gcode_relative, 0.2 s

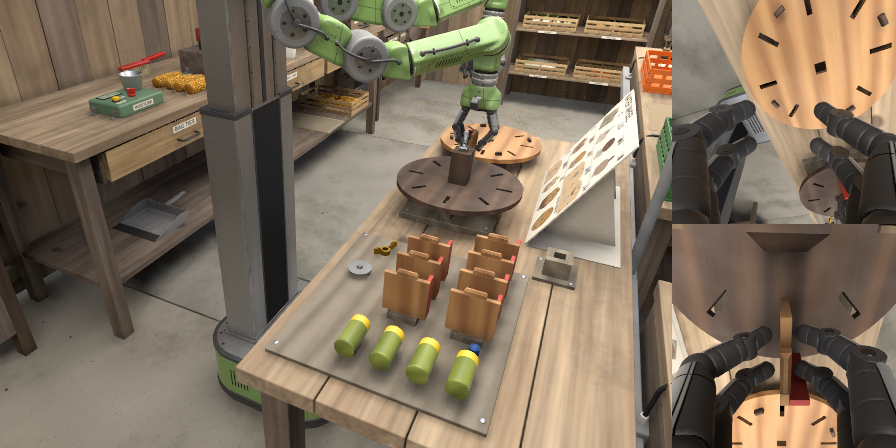R 469 133 938, -1 0 -100, -100 -4 1, 19, tips 18 -17 146, 18 18 146, -18 17 147, -18 -17 146. L 401 443 1026, -5 -13 -99, 94 -35 0, 50, tips 18 33 147, 18 -33 147, -18 -33 147, -18 33 147. Base. Camera 680 -1100 1414, -37 77 -52, 90 44 1

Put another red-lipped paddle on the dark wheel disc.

T1 G91 G1 X0.7 Y0.1 Z4.1 A0.0 B0.0 C0.0 S19.8
T1 M100 (middle) 0.0 1.0 0.3
T1 M100 (ring) 0.0 -1.0 0.3
T2 G91 G1 X0.0 Y0.0 Z0.0 A0.0 B0.0 C0.0 S50.2
